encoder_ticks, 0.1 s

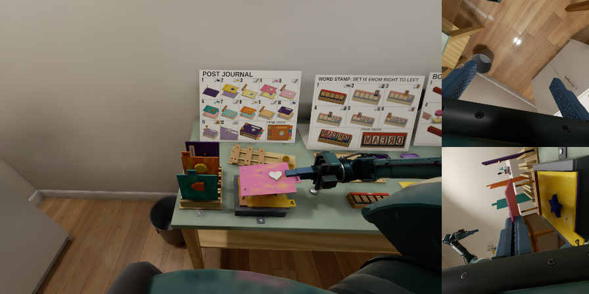R joints 61 90 -107 94 11 63 -47, 357 -349 117, 40 90 -16, -6 -15 -99, 2. L joints 0 125 27 112 -48 98 -147, 321 329 415, 0 0 -100, 0 100 0, 110. Torso joints 407. Base. Head -22 42. Camera 107 -31 542, 69 -28 -67, -37 -93 0
2746,3068,828,3115,2175,2763,1508,2,2052,3465,2358,3318,1507,3168,381,110,407,0,0,2048,1798,2525

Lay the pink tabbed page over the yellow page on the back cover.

2737,3056,823,3103,2193,2768,1494,0,2052,3465,2358,3318,1507,3168,381,110,407,0,0,2048,1799,2525
